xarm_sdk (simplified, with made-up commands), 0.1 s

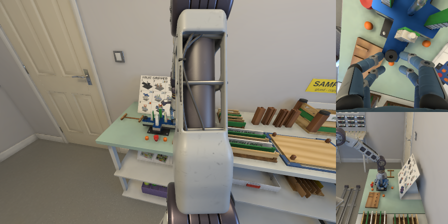R 627 -395 90, 0 0 -100, 78 -63 1, 33, tips 18 -25 146, 18 24 147, -18 24 146, -18 -24 146. Base. Head -52 31. Camera 295 119 511, 52 -68 -51, -79 -61 0
arm.set_servo_cartesian([627.0, -395.1, 89.9, 179.7, -0.1, 51.2])
arm.set_gripper_position(225)
arm.move_thumb(18.5, -25.0, 146.2)
arm.move_index(18.4, 24.4, 146.8)
arm.move_middle(-18.4, 24.1, 146.5)
arm.move_ring(-18.4, -24.5, 146.5)
base.move(0.0, 0.0, 0.0)
head.move(-52.4, 31.0)

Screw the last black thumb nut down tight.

arm.set_servo_cartesian([628.9, -396.0, 89.9, 179.7, -0.1, 58.5])
arm.move_thumb(17.7, -25.0, 146.0)
arm.move_index(18.4, 23.9, 146.7)
arm.move_middle(-18.4, 23.8, 146.4)
arm.move_ring(-18.4, -24.6, 146.4)
